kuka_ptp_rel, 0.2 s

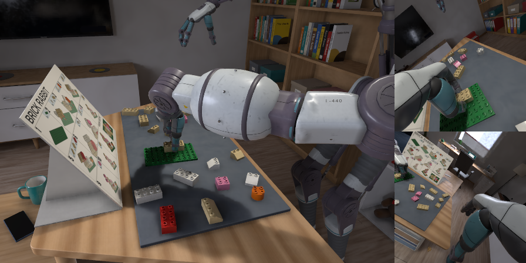R joints 29 128 -48 132 30 -11 85, 445 -531 267, 0 0 -100, 100 0 0, 119, tips 21 -14 152, 30 130 154, 6 130 155. L joints 73 25 -66 82 85 -63 -52, 694 -58 44, -1 -4 -100, 8 100 -4, 13, tips 21 -35 153, 23 -80 154, 9 -56 79. Torso joints 486. Camera 864 662 471, -29 -84 -47, -95 32 1

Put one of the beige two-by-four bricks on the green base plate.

L: PTP_REL {A1 0.07, A2 0.27, A3 -0.13, A4 0.46, A5 -0.54, A6 0.08, A7 0.91}
L: GRIP(0.0)
